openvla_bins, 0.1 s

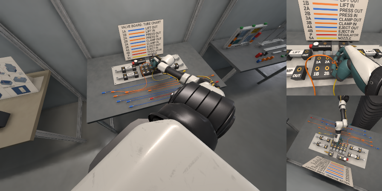R 63 -259 860, -54 38 75, 8 -87 49, 3, tips 18 34 106, 20 58 108, 6 45 63, -10 43 56, -22 42 51. Base. Head -45 60. Camera 695, 0 -50 -87

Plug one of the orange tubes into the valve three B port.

128 128 128 128 128 128 0 129 128 128 128 128 128 128 128 128 128 128 128 128 128 128 128 128 128 128 128
